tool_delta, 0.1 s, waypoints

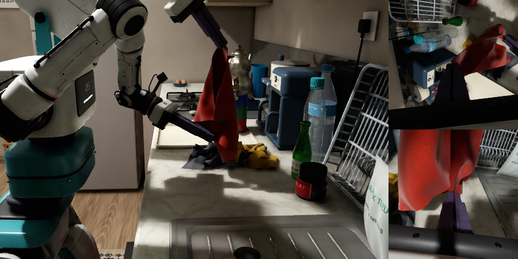R 43 307 948, 88 45 -15, -14 -7 -99, 2. L 71 52 982, 58 76 29, -68 65 -34, 2. Base. Camera 446, 0 29 96, 100 0 0

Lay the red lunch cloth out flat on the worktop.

R508514505504495486499 L499500507499504503498 B500500500
